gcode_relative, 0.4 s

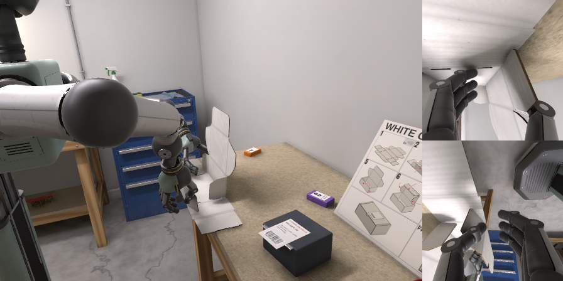R 426 -158 910, 11 35 -93, -99 2 -11, 22, tips 0 -20 145, 23 18 146, 0 19 147, -23 18 146. L 569 89 901, 26 -72 -65, 97 17 19, 55, tips 0 37 145, 23 -35 146, 0 -36 147, -23 -36 147. Base. Camera 315 -933 1367, 26 91 -33, 95 -30 -7

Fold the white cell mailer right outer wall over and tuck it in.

T1 G91 G1 X9.9 Y51.3 Z2.1 A0.1 B1.5 C0.4 S21.7
T2 G91 G1 X0.0 Y0.0 Z0.0 A0.0 B0.0 C0.0 S52.7
